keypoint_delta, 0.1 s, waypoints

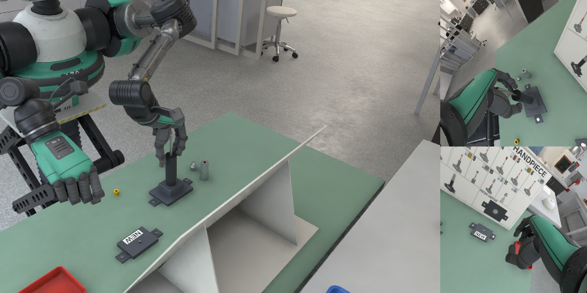R -222 504 568, 7 100 4, 76 -3 -64, 11, tips 17 28 106, 18 65 108, 7 43 74, -10 41 66, -21 39 59. L -86 542 779, 0 100 -1, -53 -1 -85, 35, tips 15 -21 124, 23 -72 125, 7 -71 125, -10 -41 61, -22 -40 55. Base. Camera 656, 3 55 84, 100 -6 0

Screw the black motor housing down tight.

R500500500496501502503501497t500500501i500500500m500500500r500500500l500501499 L500501500503499504498499496t500499500i500501500m500500500r500500504l501502503 B500500500
